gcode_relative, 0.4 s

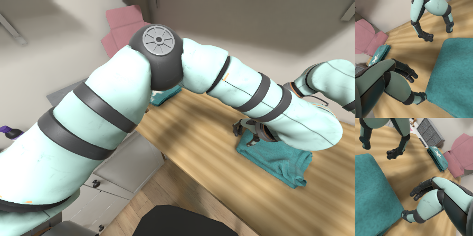R 561 -191 67, -2 -9 -100, 19 98 -9, 35, tips 12 15 104, 18 63 105, 3 64 105. L 441 -127 69, -7 -5 -100, -82 -56 8, 35, tips 13 -15 104, 18 -63 105, 3 -63 106. Base. Camera 179 21 441, 62 21 -76, 26 -96 -6

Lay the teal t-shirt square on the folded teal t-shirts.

T1 G91 G1 X0.8 Y0.6 Z-0.6 A0.0 B0.0 C0.0 S35.3
T2 G91 G1 X-0.2 Y-1.1 Z-1.0 A0.2 B0.1 C0.3 S35.4
